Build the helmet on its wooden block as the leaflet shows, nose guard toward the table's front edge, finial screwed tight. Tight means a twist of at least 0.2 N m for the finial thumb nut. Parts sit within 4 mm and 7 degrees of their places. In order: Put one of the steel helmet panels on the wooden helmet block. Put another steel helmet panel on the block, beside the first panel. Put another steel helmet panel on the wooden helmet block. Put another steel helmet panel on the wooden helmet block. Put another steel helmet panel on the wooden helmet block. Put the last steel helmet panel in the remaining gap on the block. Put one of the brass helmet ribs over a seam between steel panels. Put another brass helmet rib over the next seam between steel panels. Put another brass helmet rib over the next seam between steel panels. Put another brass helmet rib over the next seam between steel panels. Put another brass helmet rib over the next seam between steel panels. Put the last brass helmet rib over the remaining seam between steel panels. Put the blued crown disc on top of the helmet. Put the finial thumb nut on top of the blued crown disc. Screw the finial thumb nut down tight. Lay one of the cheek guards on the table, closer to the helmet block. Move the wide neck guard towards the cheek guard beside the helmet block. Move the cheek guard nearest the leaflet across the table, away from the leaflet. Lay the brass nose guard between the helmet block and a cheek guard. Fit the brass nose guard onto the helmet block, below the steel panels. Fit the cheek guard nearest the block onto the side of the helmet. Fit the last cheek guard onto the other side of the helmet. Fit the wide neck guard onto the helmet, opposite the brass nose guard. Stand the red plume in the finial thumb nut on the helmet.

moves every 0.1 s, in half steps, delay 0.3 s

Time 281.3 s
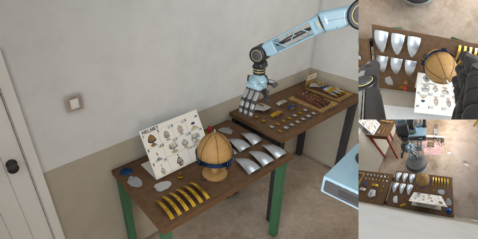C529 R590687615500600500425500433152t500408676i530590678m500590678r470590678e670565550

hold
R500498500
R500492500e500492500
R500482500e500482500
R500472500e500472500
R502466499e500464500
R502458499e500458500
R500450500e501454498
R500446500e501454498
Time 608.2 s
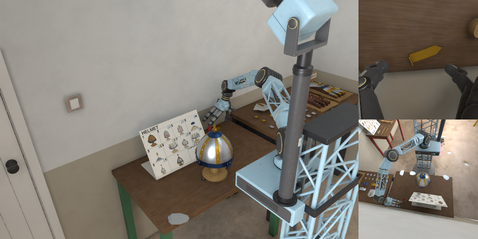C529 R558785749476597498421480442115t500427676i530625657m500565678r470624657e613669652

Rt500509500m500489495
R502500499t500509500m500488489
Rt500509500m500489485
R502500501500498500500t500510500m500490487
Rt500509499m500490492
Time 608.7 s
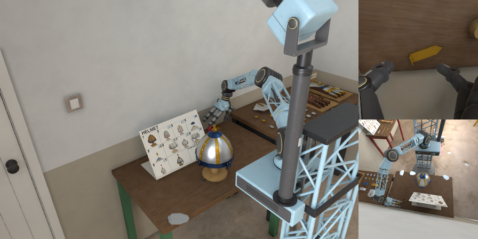C529 R558785749476597499422480441086t500438676i530625657m500547677r470624657e613669652

Rt500510494m500490497
R500500500502500499500t500511489m500491499
R500500500502498499500t500511485
R500498500t500510486m500494499
Rt500510491m500495500
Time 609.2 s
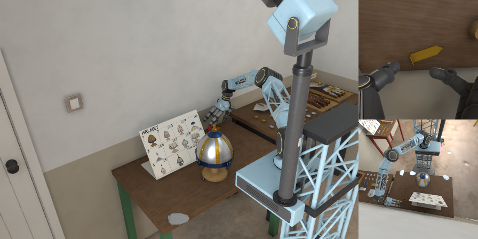C529 R558785749476597499422480440055t500451675i530625657m500530661r470624657e613669652

Rt500508496m500496500
R500500500501498502500t500506499
Rt500505501
R502500499t500506501
R502498499502500499500
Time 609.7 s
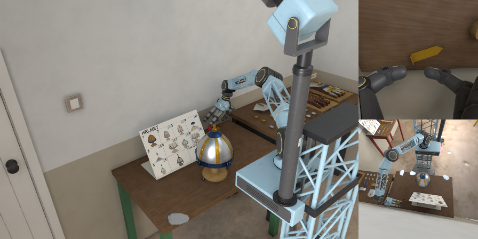C529 R558785749477597499423481439030t500468657i530625657m500521660r470624657e613668652

Rt500505500
R501500502502498499500t500500499m500499500
R500500500t500501499i500498501m500496498r500498502
R500500500t500501500i500499500m500499500r500501500
Rt500501500
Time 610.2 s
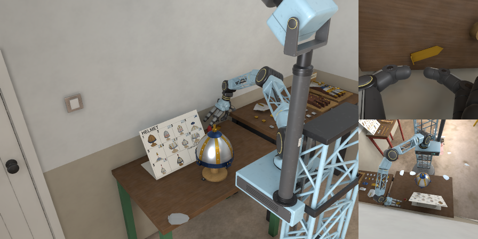C529 R559785749476597500424481438022t500475658i530625657m500520660r470624657e614668652

R500500500500498500500t500503499i500499501m500497499r500498502
R500500500t500502500i500501499m500501500r500499500
Rr500500499
Rr500502499
R500500500502498499500
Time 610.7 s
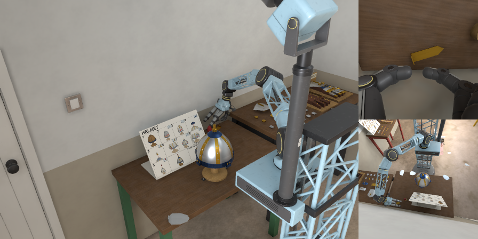C529 R559785750476597500424482437019t500476657i530624657m500518660r470625657e614668652

R502500499502496499500i500501500
R502504501506488500500
R503510503510480499500
R502514506512476499500
R495516505512474497500
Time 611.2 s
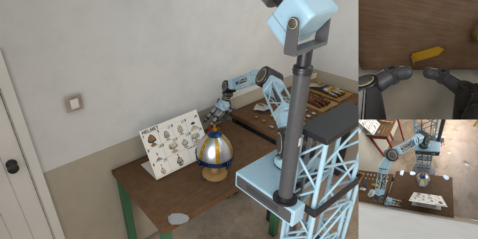C529 R559785750476597501426482436018t500478658i530625656m500519659r470625657e614668652

R492518508512476497500
R490516509509480496500
R493510506
R496504501502496499500
hold
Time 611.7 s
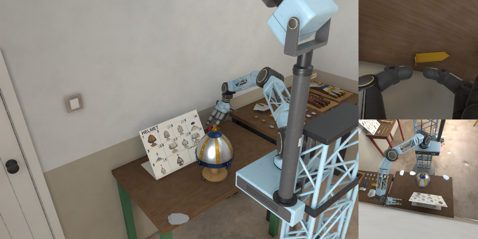C529 R558788751477597505440490420018t500478658i530625657m500519659r470625657e615670652

hold
hold
hold
R500514500
R500530500
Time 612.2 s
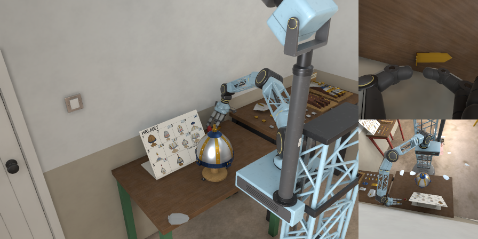C529 R557790752478597506444492417018t500478658i530625657m500519659r470625657e614671653

R500536500
R500528500
R500522500
R500520500
R500514500
hold
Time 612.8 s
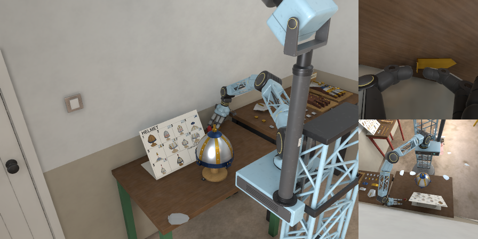C529 R558796752478597506444492417018t500478658i530625657m500519659r470625657e613675653

hold
Rt500503501m500497501
Rt500505501m500496501
Rm500495500
Rt500504500m500495500
Rt500504500m500495500
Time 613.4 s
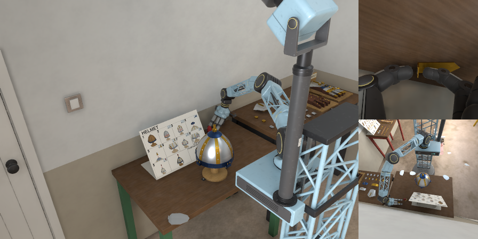C529 R558798752478597506444493417017t500478657i530625657m500519660r470625657e612677653

Rm500495500
Rt500504500m500495500
Rt500504500m500495500
Rt500504500
Rt500500499m500499499
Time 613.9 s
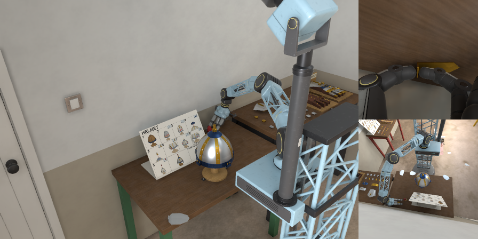C529 R558798752478597506444492417004t500484658i530625657m500511660r470625657e612677653

Rt500502498i500497502m500496497r500496504
Rt500504496i500493506m500492495r500493506
Ri500492506r500493506
Rt500505497i500492506m500492496r500492506
Rt500503499i500492506m500495498r500492506
Rt500501500i500492505m500497500r500492506
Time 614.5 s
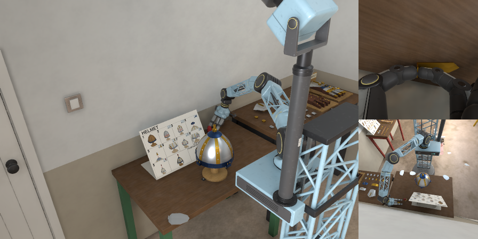C529 R557799752478597506444492417000t500487657i530622659m500508659r470622659e612677653

Rt500502499i500492505m500497499r500492505
R500494500t500503499i500492505m500495498r500492505
R500482500t500504498i500492505m500494497r500493504
R499462498i500492505m500493496r500492505
R500442494i500492505m500495497r500493504e515456496
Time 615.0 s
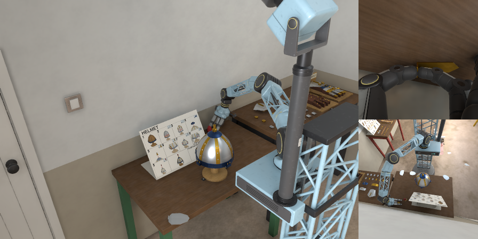C529 R557798752478597506444492417000t500486658i530612667m500508660r470610668e612677653

R501424481496498501500t500502499i500492504m500497498
R501416458492494502500i500496502r500499500
R494412439488492503500i500499500m500496498r500501499
R488412424486492504500i500500501m500495497r500500499
R483418418485490504500t500503498i500498501m500494496r500498501
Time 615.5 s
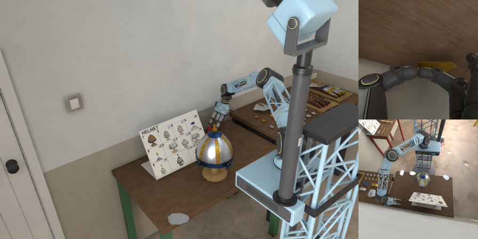C529 R558788750478597505444492417000t500487658i530601674m500508660r470600675e615669652

R475422413486488502500t500504498i500497502m500493496r500496502
R468430409486488502500i500498501m500492496
R459434407486488502500t500505497i500498501m500492495r500497501
R457442406485486500500
R452448405485486500500m500491495
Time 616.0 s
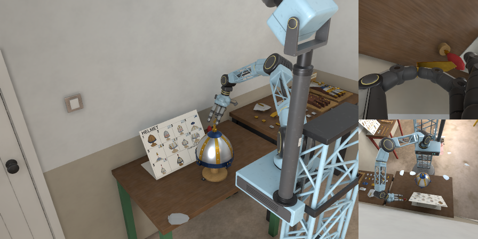C529 R554767731476597494451483414000t500487657i530597675m500508659r470598675e622647646

R446454403485486498500i500498500
R444460403487486497500
R437464403487486497500
R435470401487486497500
R435476403488486495500
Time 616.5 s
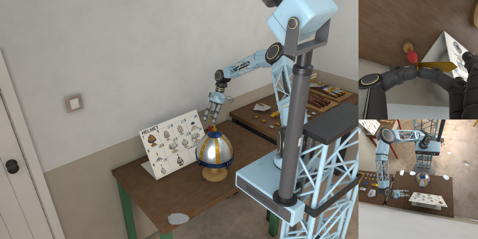C529 R543753707477596482461474412000t500487657i530595676m500507659r470595676e621631639

R433478404488486495500
R432482400490484494500t500505498m500493496
R434488399493482496500m500492496
R437494401495480495500m500493496
R438498398495480495500t500503499m500496498e457492493
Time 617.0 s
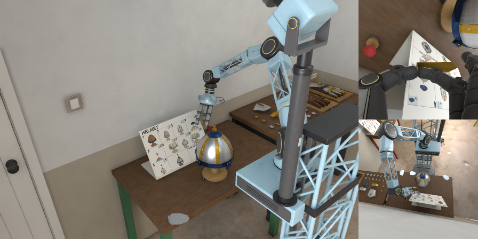C529 R527745682484594471470467410000t500487657i530594676m500507659r470595676e613623635

R442504397497476495500t500502499i500501500r500501500
R447508394499472496500i500504499m500496498r500504499
R451514391501470498500i500506498r500505498
R457520389504466499500i500505498r500505498
R465526389504462501500i500503498r500503498
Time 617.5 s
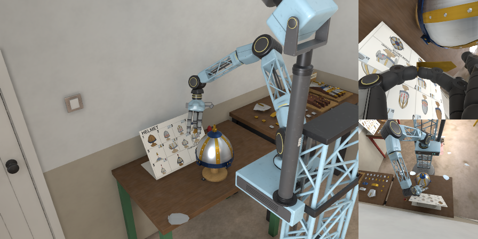C529 R511744656494593465485464408000t500487658i530594676m500508660r470595676e601619632

R471532390505458503500i500501499m500495497r500501499
R477538390507456504500t500504498i500498501m500494496r500498501
R482540391508454506500i500496502m500493496r500496502
R488544390506450507500t500505497m500492495r500496502
R492548392506448509500i500496502m500491495r500496502
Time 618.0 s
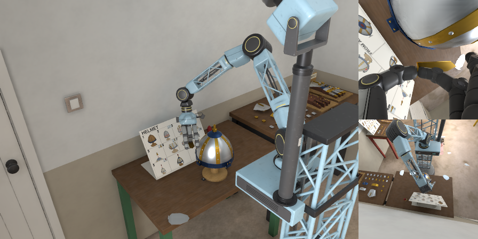C529 R501750628505595468514468406000t500487658i530600674m500508660r470601674e588616628

R495552394504448509500
R497552395505448511500t500506497
R502556396503448512500r500499500
R506556395501448512500
R508558397497450513500
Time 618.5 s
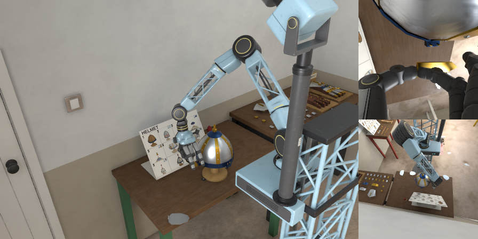C529 R497762601511597478556475421000t500487658i530596676m500507659r470596676e575617624

R511558400496452516500
R518556402494454516500
R521552406491456515500
R520542420491464513500e468536504
R518530442490474511500e481530507
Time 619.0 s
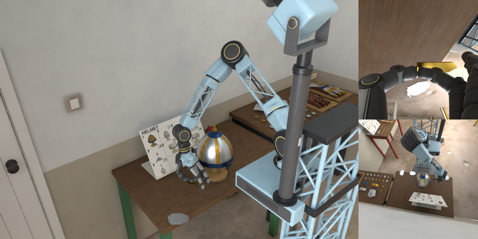C529 R498777574509598483587484454000t500487658i530595676m500507659r470595676e560622621

R512516466494484508500
R508508483
R501502496498498501500t500504498i500499500m500492496
Rt500502499m500495497
Ri500503499m500496498r500503499
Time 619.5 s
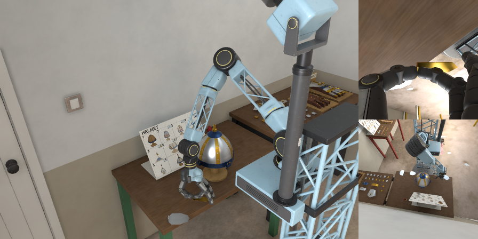C529 R503787556504598478598492482000t500487658i530595676m500507659r470595676e552629620

Ri500506497r500505498
Ri500506497r500505498
R501510502i500504498r500504498
R501528502500498500500
R500540500500496500500i500502499r500502499
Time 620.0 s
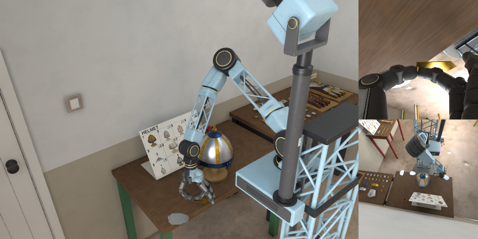C529 R503787555504597478598492483000t500487658i530597675m500508660r470597675e552629621

R499538498
R500530500m500494497
R500524500t500504498i500497501m500493496r500497501
R502518499t500502499i500497501m500495497
Ri500499500r500499500
